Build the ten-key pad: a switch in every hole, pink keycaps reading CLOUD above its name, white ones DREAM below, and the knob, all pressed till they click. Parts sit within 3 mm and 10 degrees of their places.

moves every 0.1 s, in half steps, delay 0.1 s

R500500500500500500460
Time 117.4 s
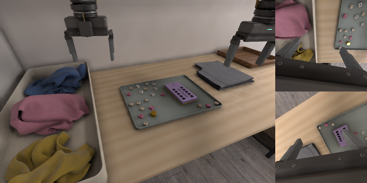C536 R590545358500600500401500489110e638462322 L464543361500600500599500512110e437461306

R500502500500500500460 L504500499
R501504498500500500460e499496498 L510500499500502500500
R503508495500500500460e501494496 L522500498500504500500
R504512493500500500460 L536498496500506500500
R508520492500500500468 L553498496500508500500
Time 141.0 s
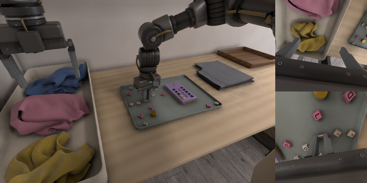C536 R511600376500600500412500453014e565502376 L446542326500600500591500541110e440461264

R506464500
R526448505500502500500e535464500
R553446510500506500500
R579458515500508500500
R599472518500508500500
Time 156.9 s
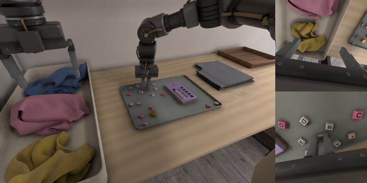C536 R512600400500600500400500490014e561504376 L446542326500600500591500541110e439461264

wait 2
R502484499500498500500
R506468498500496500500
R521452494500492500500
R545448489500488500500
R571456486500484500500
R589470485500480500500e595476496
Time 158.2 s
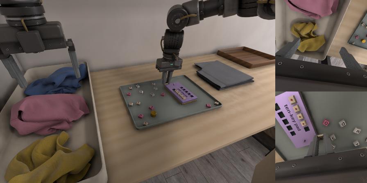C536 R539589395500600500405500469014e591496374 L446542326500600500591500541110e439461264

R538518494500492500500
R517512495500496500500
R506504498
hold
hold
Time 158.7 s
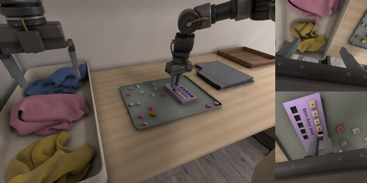C536 R548591393500600500407500463014e599498372 L446542326500600500591500541110e439461264

R498504501
R498510501
R500514500500498500500
R500516500
R500516500
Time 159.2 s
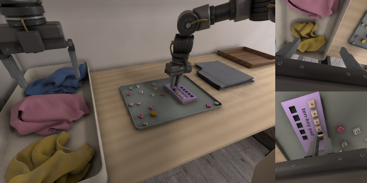C536 R548593393500600500407500462014e598499372 L446542326500600500591500541110e439461264

R500512500
R500506500
hold
hold
R500500500500500500510
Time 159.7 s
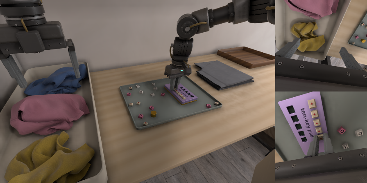C536 R548595393500600500408500462014e598500372 L446542326500600500591500541110e439461264

R500500500500500500504
hold
hold
hold
hold
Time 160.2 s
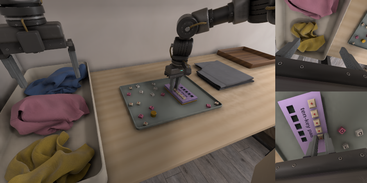C536 R548596394500600500408500462018e598500372 L446542326500600500591500541110e439461264

R499494498
R499482498
R500478500500500500490
R500486500
hold
hold
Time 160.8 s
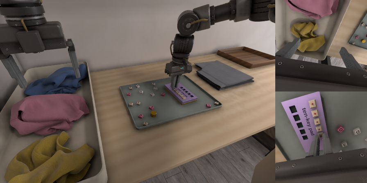C536 R548592393500600500408500462007e598499372 L446542326500600500591500541110e439461264

R500504500
R500512500
R500520500
R500526500
R500526500
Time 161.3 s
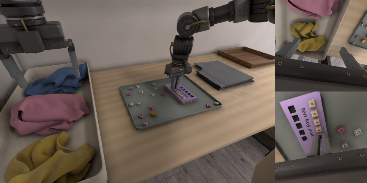C536 R548594394500600500408500462007e598500372 L446542326500600500591500541110e439461264

R502526499500500500500
hold
hold
hold
R502508499498500501518e496496499
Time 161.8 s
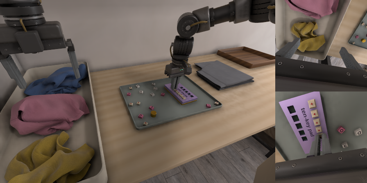C536 R548594394500600501408500462007e598500372 L446542325500600500591500541110e439461264

R498490499498498501500
R480470489498488501500
R456452477500476500500
R428460460500462500500
R407478451500452500500
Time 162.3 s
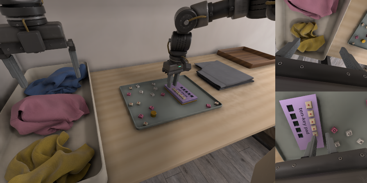C536 R542588391500600500412500452025e596497373 L446542326500600499591500541110e439461264

R398494448500446500500e413482514
R397500450500446500500
R398502448500446500500
R400506447500448500500
R410518453500452500500
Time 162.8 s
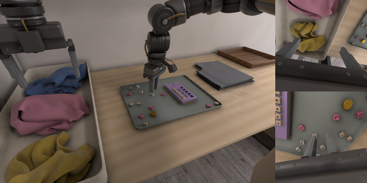C536 R517587378500600500443500418025e575493376 L446542326500600500591500541110e440461264

R425528461500458500500
R449534475500468500500e438512495
R471532487501478502500
R490522494501488502500
hold
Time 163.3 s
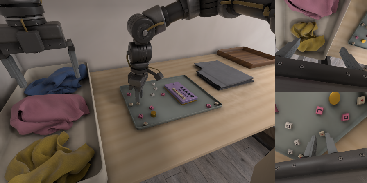C536 R503594371500600500470500405025e556496375 L446542326500600500591500541110e440461264

hold
hold
hold
R498512501
R498526499
R498532499
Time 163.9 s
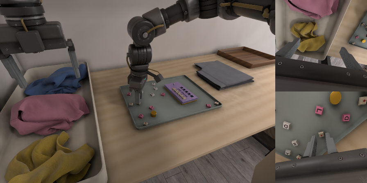C536 R502596371500600500470500405025e556497375 L446542326500600500591500541110e439461264

R498524501
R500512500
hold
hold
R500500500500500500475
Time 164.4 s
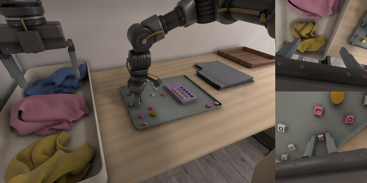C536 R502600370500600500470500405025e555500375 L446542326500600500591500541110e439461264

hold
hold
hold
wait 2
R502482499500504500500
R506462500500508500500
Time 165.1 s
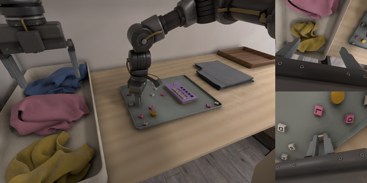C536 R502600370500600500470500405014e555501375 L446542326500600500591500541110e439461264

R526446503500516500500
R552444506500526500500
R582456510498536501500e588476504
R602472515498540499500e602482500
R613488516499542498500
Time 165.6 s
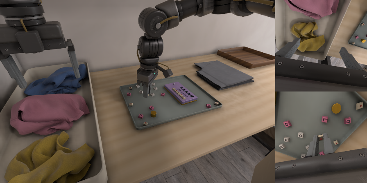C536 R514589372499600500451500413014e567494376 L446542326500600500591500541110e439461264

R613496516500540500500
R613500516500540500500
R615500516500542500500
R615500516499542498500
R613502516499540498500
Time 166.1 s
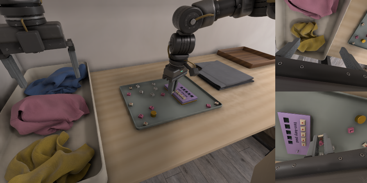C536 R543588376499600500423500436014e596496372 L446542326500600500591500541110e440461264

R602506515499536498500
R588510510500532500500
R562516507500526500500
R543518505502518499500
R520512505
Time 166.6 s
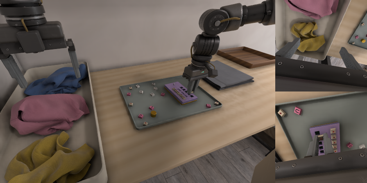C536 R565590379499600500408499460014e618501363 L446542326500600500591500541110e440461264

R507504502500504500500
hold
hold
R499504498
R500510500
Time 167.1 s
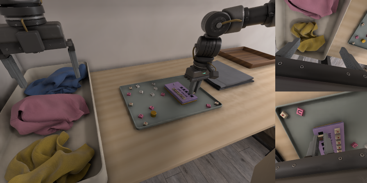C536 R566591380500600500407500463014e620502362 L446542326500600500591500541110e440461264

R500514500e494496502
R500516500
R498514501
R500514500
hold
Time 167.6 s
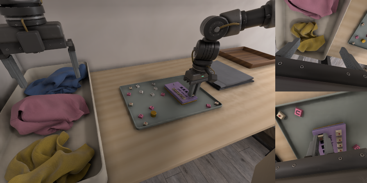C536 R566595380500600500407500463014e619502363 L446542326500600500591500541110e439461264

hold
hold
R500500500500500500510
R500500500500500500504
hold
hold
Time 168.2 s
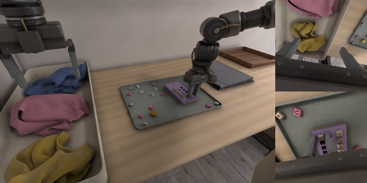C536 R566596380500600500407499463024e619502363 L446542326500600500591500541110e439461264

hold
hold
R499496498
R499486498
R500478500
R500482500
